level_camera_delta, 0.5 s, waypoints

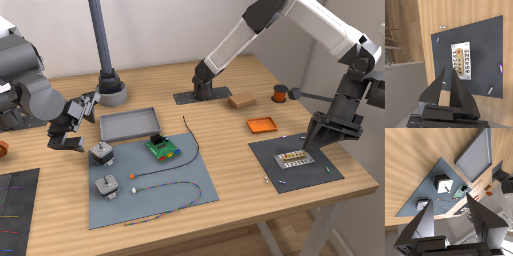R -256 465 537, 53 81 27, 19 -42 89, 75. L 287 505 539, -30 86 -42, 3 45 89, 18. Camera 1362, 0 64 77, 100 0 0

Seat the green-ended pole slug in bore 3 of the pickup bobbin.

R500500500 L534498488479545456499
